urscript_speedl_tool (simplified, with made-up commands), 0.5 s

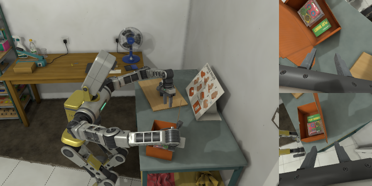R 173 876 755, 14 84 53, 96 0 -26, 49. L 191 920 1142, 4 97 -25, -46 24 86, 51. Base. Camera 1131, 0 59 81, 100 0 0

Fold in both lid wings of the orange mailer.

right: speedl(in_tool([0.000, 0.000, 0.000, 0.00, 0.00, 0.00]), a=5)
right: rq_move(142)
left: speedl(in_tool([-0.116, -0.028, -0.054, 0.08, 0.50, -1.04]), a=5)
left: rq_move(137)
set_base([0.000, 0.000, 0.000])
